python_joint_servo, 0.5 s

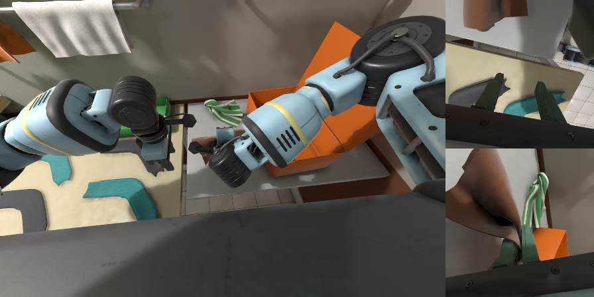R joints 124 11 -122 124 32 -90 37, 483 -40 899, 80 -2 -60, 60 -1 80, 8. L joints 99 36 -75 121 81 -101 -6, 409 127 919, 1 0 -100, -100 -2 -1, 50. Torso joints 415. Base. Head -6 57. Camera 179 -7 1308, 54 -5 -84, -10 -99 0
right.servo_j([2.162, 0.198, -2.125, 2.156, 0.562, -1.563, 0.649])
right.gripper.move(0.008)
left.servo_j([1.732, 0.625, -1.311, 2.112, 1.405, -1.762, -0.110])
left.gripper.move(0.050)
torso.move(0.415)
base.move(0.000, 0.000, 0.000)
head.move(-0.101, 0.999)

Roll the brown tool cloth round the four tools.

right.servo_j([2.244, 0.237, -1.956, 2.123, 0.857, -1.585, 0.572])
right.gripper.move(0.007)
left.servo_j([1.730, 0.626, -1.312, 2.112, 1.404, -1.760, -0.111])
